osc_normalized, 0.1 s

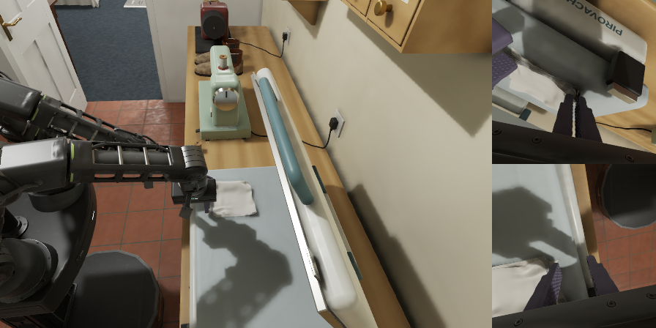R 531 -40 127, 0 25 -97, -100 0 0, 42. L 570 64 127, 78 2 -63, -20 96 -21, 7. Camera 572 -557 831, 13 70 -71, 99 -13 5

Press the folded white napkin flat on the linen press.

[0.003, 0.007, -0.008, 0.000, 0.000, 0.000, 0.24, 0.000, 0.000, 0.000, 0.000, 0.000, 0.000, 0.88]
